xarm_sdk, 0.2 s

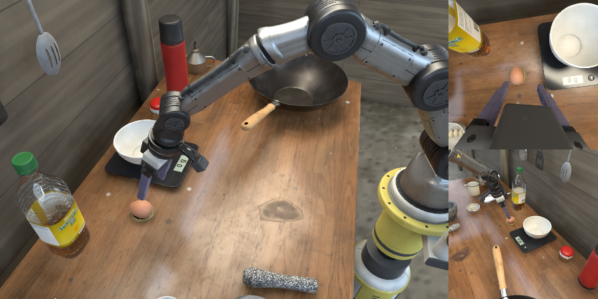R 578 130 99, 33 0 -94, -21 -97 -7, 62. Camera 272 574 707, 21 -69 -70, -96 -29 0
arm.set_servo_cartesian([578.1, 130.2, 99.4, -175.6, -19.1, -13.7])
arm.set_gripper_position(654)

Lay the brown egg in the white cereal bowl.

arm.set_servo_cartesian([582.4, 150.4, 92.3, -178.7, -20.0, -6.2])
